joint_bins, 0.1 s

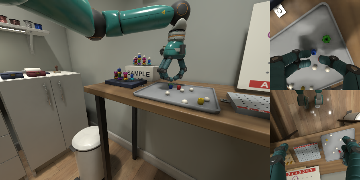R joints 145 40 -69 99 121 -99 6, 370 42 1045, 0 0 -100, 0 100 0, 126, tips 0 -75 146, 12 74 147, -12 74 147. L joints 97 69 -55 97 -92 97 26, 551 249 838, 1 0 -100, 92 -38 1, 15, tips 0 16 129, 12 -16 131, -12 -16 130. Torso joints 350. Base. Camera 156 66 918, 67 68 -28, 71 -70 0

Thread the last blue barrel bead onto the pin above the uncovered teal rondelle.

128 128 128 128 128 128 128 255 128 128 128 128 128 128 128 128 128 128 128 128 128 128 128 128 31 128 128 128 128 128 128 128 128 128 128 128 128 128
